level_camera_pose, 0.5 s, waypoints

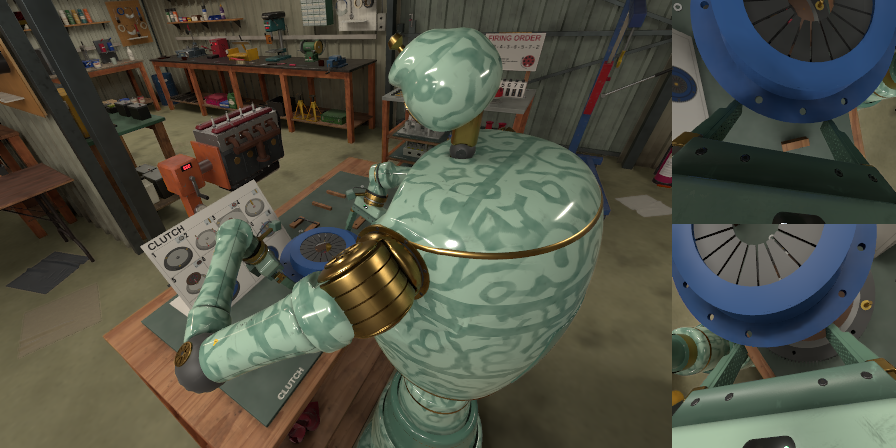R 29 621 761, -38 89 -26, -55 1 83, 110. L -187 620 618, 40 88 25, 55 -1 -84, 110. Base. Camera 750, -4 59 80, 100 7 0
R507655440462589474445501583110 L453655405540588525555499416110 B500500500

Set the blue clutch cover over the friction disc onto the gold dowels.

R509656454457586473448500585110 L459656423544586526551500414110
